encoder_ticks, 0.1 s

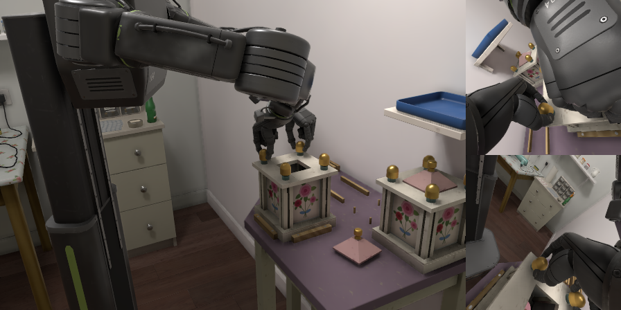R joints 80 21 -108 104 104 -45 -50, 350 54 176, 1 -2 -100, -52 85 -2, 9, tips 13 24 104, 13 56 105, 6 36 61, -8 34 55, -18 33 49. L joints 57 52 -84 123 39 -55 42, 439 100 176, -1 1 -100, -79 61 1, 8, tips 14 -26 104, 14 -56 105, 5 -37 59, -8 -34 52, -18 -33 48. Torso joints 850. Base. Camera 352 -877 555, -8 92 -37, 100 6 -6
2963,2284,824,3227,3231,1536,1476,9,13,24,104,13,56,105,6,36,61,-8,34,55,-18,33,49,2700,2635,1093,3442,2493,1421,2524,8,14,-26,104,14,-56,105,5,-37,59,-8,-34,52,-18,-33,48,850,0,0,2048

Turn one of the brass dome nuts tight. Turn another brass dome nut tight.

2972,2335,788,3353,2854,1649,2058,0,15,42,98,16,38,99,6,36,59,-8,33,53,-17,33,48,2797,2647,1021,3347,2853,1571,2005,0,14,-45,97,16,-37,98,5,-37,56,-8,-34,50,-17,-34,46,850,0,0,2048
